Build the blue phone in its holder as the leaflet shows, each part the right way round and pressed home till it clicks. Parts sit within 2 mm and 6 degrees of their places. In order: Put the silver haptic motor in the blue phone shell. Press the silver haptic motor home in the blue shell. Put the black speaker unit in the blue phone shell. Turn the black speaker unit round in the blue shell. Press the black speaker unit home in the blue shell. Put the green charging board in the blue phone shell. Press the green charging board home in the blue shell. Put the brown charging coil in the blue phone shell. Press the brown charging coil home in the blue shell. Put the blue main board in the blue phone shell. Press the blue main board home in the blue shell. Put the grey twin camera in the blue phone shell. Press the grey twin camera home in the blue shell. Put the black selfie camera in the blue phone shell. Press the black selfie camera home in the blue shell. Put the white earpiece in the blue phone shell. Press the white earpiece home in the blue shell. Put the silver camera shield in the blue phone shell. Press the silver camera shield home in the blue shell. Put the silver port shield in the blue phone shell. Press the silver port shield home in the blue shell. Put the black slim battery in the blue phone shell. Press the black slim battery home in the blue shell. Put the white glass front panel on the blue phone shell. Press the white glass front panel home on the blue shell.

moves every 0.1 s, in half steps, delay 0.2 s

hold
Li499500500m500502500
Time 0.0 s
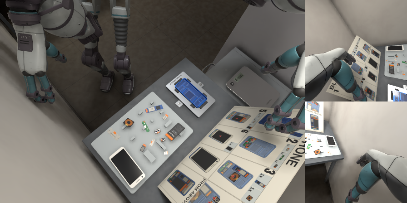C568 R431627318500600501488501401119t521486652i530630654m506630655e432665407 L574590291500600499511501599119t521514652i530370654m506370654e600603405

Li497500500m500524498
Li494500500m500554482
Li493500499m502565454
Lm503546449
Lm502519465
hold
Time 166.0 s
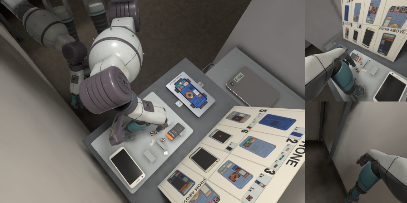C568 R419729350500600500478500402119t521486652i530630654m506630655e334643442 L504645281488597480406482471053t521492654i521392655m509446593e479632391

L522528511524474484500t502490487i502509487e420476462
L520526510523476486500t503489481i503508484e435474464
L516520508517482487500i502508489e457476470
L510512506512490491500t500493493i501509495e477488484
L503504502t500492498i501510499
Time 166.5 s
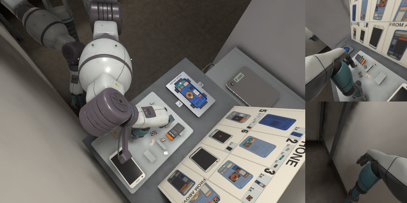C568 R419729350500600500478500402119t521486652i530630654m506630654e334643442 L509650284500600495411497454029t525477635i525408636m509446593e462627383

Lt500490500i502510500
Li501505500
Lt500495500i500504500
Lt500499500i500501500
Lt500503499i500504499m500500499
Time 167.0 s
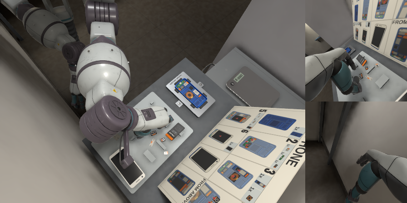C568 R419729350500600500478500402119t521486652i530630654m506630654e334643442 L510651285502600498412501452012t524465634i526420636m509446593e461626382

Lt500502500i500501500m500499500
L501508498497500498500t500498500e507504504
L503520495495500497500t500498499i500501499m500500501e521510512
L506532494493500496500t501495498i501505498m500500497e532512517
L509532493492500498500t500498500i500499500m500501500e537512515
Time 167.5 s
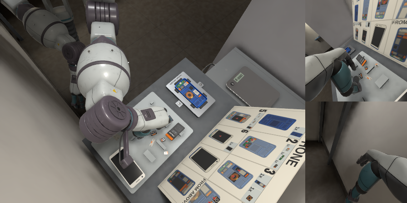C568 R419729350500600500478500402119t521486652i530630654m506630654e334643442 L510652284503600496412501452011t524465633i526422635m509445593e463627383

L505528496t500498500i500501500e534510513
L501524498t499499501i499497501m500500502e527508509
L500518500e522504506
L500512500e520500505
L500510500500500500500e514500504
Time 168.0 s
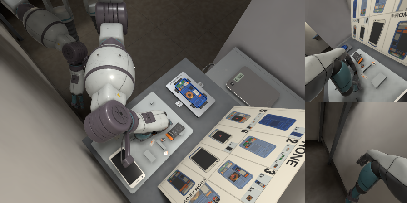C568 R419729350500600500478500402119t521486652i530630654m506630654e334643442 L511659283505600493412500452008t524462633i526422635m509446593e470629386

Le508502502
Lt501500500
hold
hold
Lt500497500i500503500
Lt500495500i500504500e511500502
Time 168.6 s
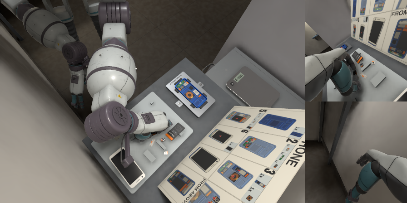C568 R419729350500600500478500402119t521486652i530630654m506630655e334643442 L511660283505600492412501452008t524462633i526422635m509446593e472629386

L500502500
Lt500501500i500501500
Lt500499499i500502499m500500498
Lt501498499i501503499m500501496
Lt501497499
Lm500500496
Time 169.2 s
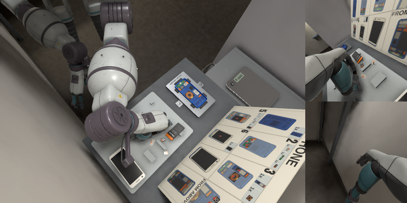C568 R419729350500600500478500402119t521486652i530630654m506630654e334643442 L511660283505600492412501452006t524461633i526423635m509446592e474629386

Lt500497499i500503499m500500496
hold
Li500504499m500499497
hold
L500498500t501496498i501505498m500500497
